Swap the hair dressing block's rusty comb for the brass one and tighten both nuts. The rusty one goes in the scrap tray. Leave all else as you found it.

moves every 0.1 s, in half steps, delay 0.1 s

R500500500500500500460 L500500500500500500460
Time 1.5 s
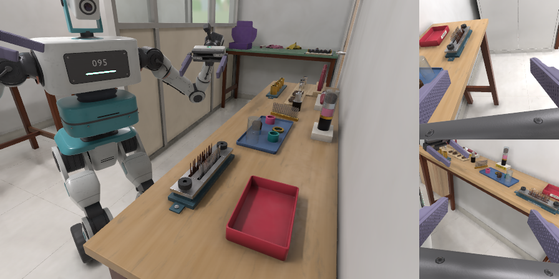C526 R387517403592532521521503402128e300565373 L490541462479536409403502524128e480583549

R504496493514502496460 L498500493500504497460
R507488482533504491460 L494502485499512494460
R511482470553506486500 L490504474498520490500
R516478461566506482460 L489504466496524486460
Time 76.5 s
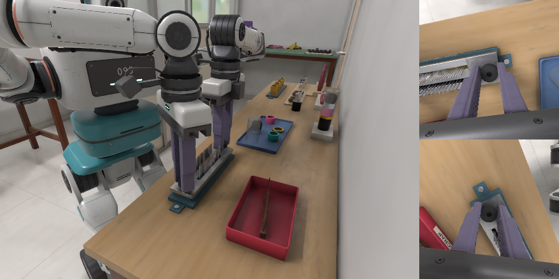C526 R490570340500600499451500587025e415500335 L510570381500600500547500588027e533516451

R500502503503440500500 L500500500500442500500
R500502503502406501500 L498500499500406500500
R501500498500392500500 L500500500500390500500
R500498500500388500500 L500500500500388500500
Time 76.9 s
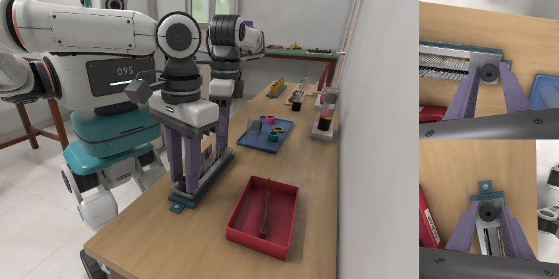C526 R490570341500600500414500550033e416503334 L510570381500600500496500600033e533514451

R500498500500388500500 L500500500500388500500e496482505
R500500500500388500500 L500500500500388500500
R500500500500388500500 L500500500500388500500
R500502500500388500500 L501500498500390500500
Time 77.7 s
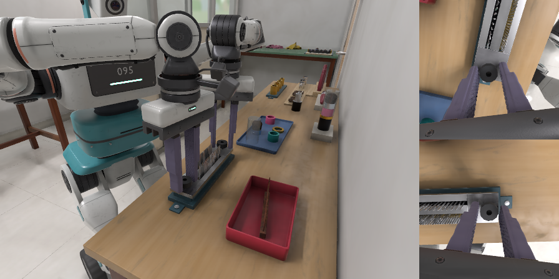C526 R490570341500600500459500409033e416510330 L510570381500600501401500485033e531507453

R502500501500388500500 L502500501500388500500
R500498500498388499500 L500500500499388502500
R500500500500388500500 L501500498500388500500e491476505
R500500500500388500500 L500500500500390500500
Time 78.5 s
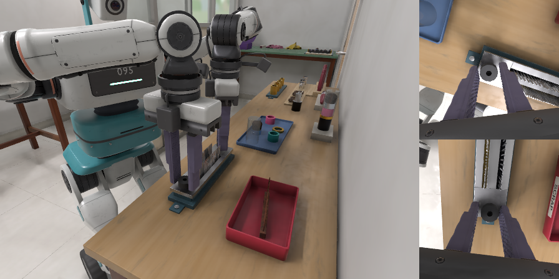C526 R491570341500600500596500471033e417515329 L510570381500600500526500404033e527498454

R500500500499388502500 L500500500500388500500e483472502
R500500500500396500500 L500500500500396500500
R500500500500434500500 L500500500500436500500
L500500500500478500500
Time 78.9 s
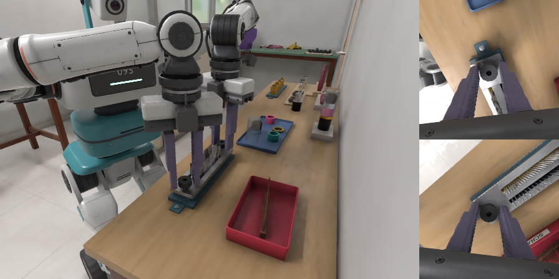C526 R490570341500600500589500545033e417517329 L510570381500600500586500450033e524493454

hold
hold
R500500500500510500467 L500500500500510500467
R500500500500524500500 L500500500500524500500
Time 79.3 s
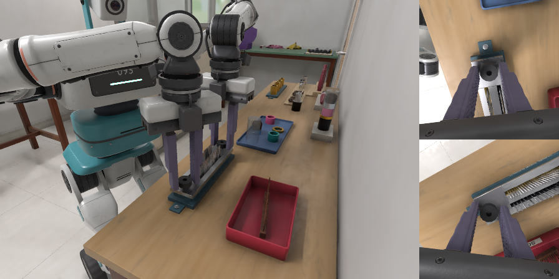C526 R490570341500600500587500549033e418517329 L510570381500600500588500452033e524493454

R500500500500560500500 L500500500500560500500
R500500500500596500500e497486503 L500500500500596500500
R500500500500612500500 L500502500500612500500
R500500500500614500500 L500502500500614500500
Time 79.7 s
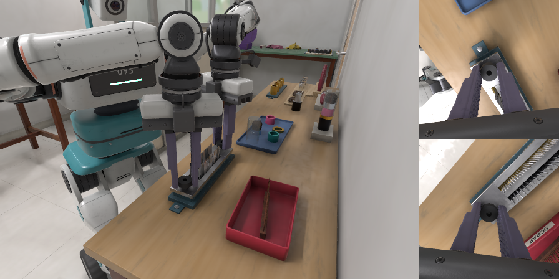C526 R491570341500600500600500508027e417515330 L510570381500600500560500420025e526496454

R500500500500616500500 L500502500500616500500e511520496
R498500499500616500500 L500502500500616500500
R497500500500616500500 L501502498500616500500
R497500500500616500500 L501502498500616500500
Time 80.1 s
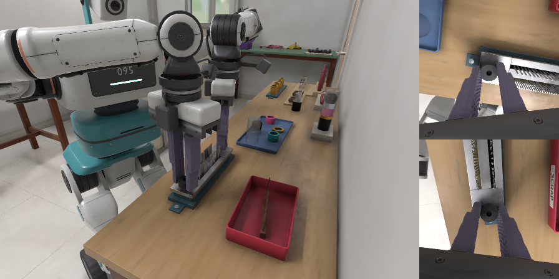C526 R491570341500600500562500422026e417513330 L510570381500600500468500405025e529503454

R497500500500614500500 L501502498500614500500
R497500500500614500500e496482505 L501502498500614500500
R497500503500616500500 L501502498500616500500e505514497
R497500503500616500500 L500502497500616500500
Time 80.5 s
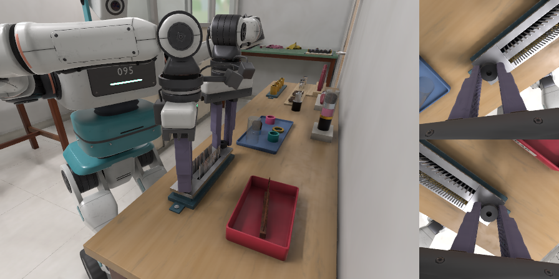C526 R491570340501600500481500402026e416510331 L510570381500600500407500463025e531507453

R497500503500614500500 L500502497498616499500
R497500503502614501500 L500502497498616499500
R497500503502616501500 L500502497500616500500
R497500503502616501500 L500502497500614500500
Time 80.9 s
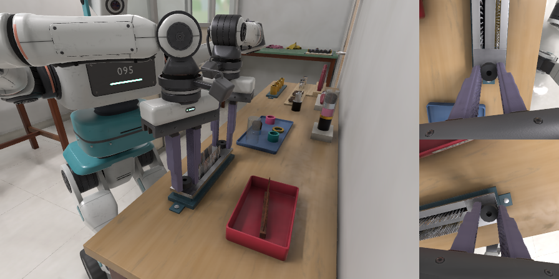C526 R491570340500600500413500452026e416507332 L510570381500600501412500548025e532511452

R499500504502614501500 L498502499498614499500e503512497
R499500504500614500500 L498502499498616499500
R499500504501616498500 L498502499500616500500
R499500504501616498500e500478510 L498502499500616500500
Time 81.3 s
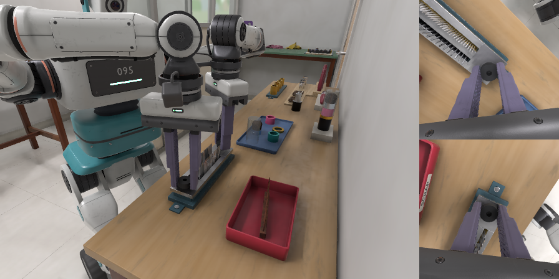C526 R491570340500600499407500536026e416504333 L510570381500600500479500598025e533514451

R500500503500616500500 L498502499500616500500
R500500503500606500500 L498502499500608500500
R500500503501566498500 L498502499500568500500
R500500503500524500500
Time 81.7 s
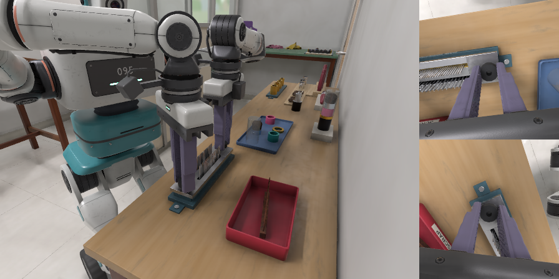C526 R490570340500600500460500592026e416500335 L510570381500600500556500583025e533517451

L498500499500504500500
hold
hold
R502500504500490500510 L498500499499490502510
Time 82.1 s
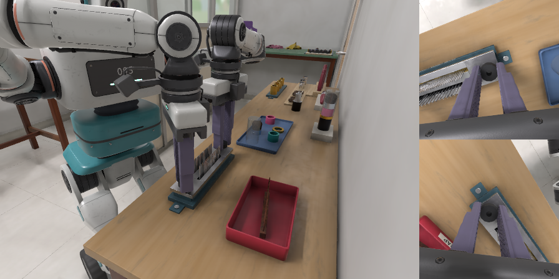C526 R490570340500600500465500594026e416500335 L510570381500600500560499580025e533517451

R502500504500474500507 L498500499499476502508e499490504
R502500504500438500500 L498500499500438500500
R500500503501402498500 L498500499500402500500
R501500498500386500500 L500500500500388500500
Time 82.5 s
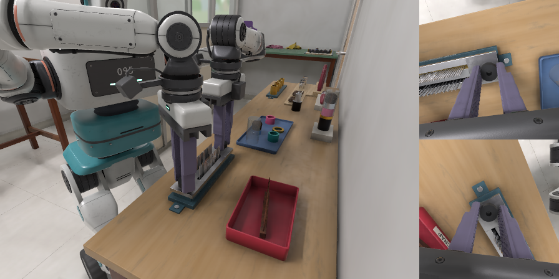C526 R491570341500600500445500583037e416501335 L510570381500600500540500592033e533516451

R500500497500384500500 L500500500500386500500
R500500500500384500500 L502500501500384500500
R500502500500386500500 L500500500500384500500e496482507
R500500500500386500500e501510496 L500500500498384499500
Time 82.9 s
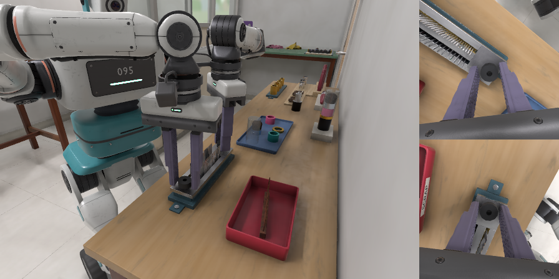C526 R491570341500600500401500512033e416505333 L510570381500600501457499590033e533513451

R500500500500384500500 L500500500498384499500
R500500500500384500500 L499500502499384502500
R500502500500386500500 L500500500499386502500
R500500500500386500500 L500500500500386500500
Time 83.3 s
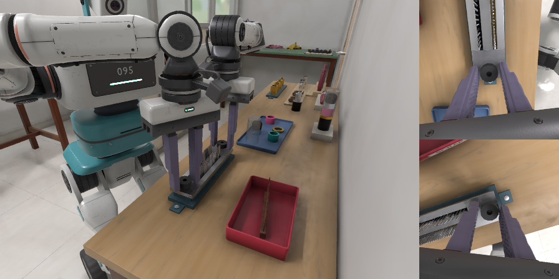C526 R491570341500600500434500425033e416509331 L510570381500600500401500514033e532509453

R500500500500384500500 L500500500500384500500e492478504
R500500500500384500500 L500500500500384500500
R500500500500384500500 L500500500500384500500
R500500500500384500500e500506497 L500500500500384500500
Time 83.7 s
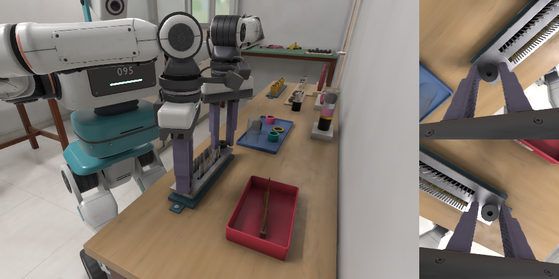C526 R491570341500600500505500400033e417512330 L510570381500600500418500442033e530505453

R500500500500386500500 L500500500500386500500
R500500500500386500500 L500498500500386500500
R500500500500384500500 L500500500500384500500e487474503
R500500500500384500500 L500500500500384500500
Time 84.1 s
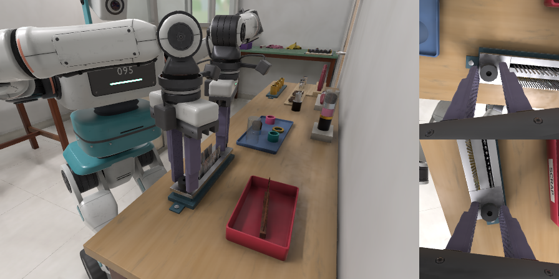C526 R491570341500600500585500448033e417514330 L510570381500600500502500400033e528500454

R500500500500384500500 L500500500500386500500
R500500500500384500500 L500500500500386500500
R500500500500394500500 L500500500500392500500
R500502500500434500500 L500500500500432500500
